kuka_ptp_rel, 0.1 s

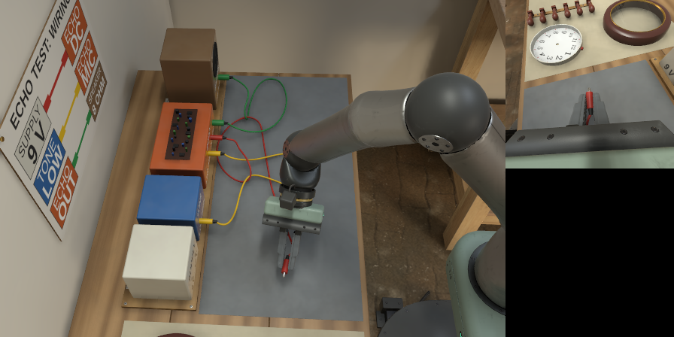R joints -3 35 -29 119 66 69 28, 475 -9 64, 11 68 -72, 99 -17 -1, 11. Torso joints 462. Camera 490 458 1013, 5 -59 -81, -100 -6 -3

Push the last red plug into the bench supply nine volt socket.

PTP_REL {A1 -0.69, A2 -0.96, A3 0.10, A4 1.34, A5 3.22, A6 -2.46, A7 1.72}
GRIP(0.1)
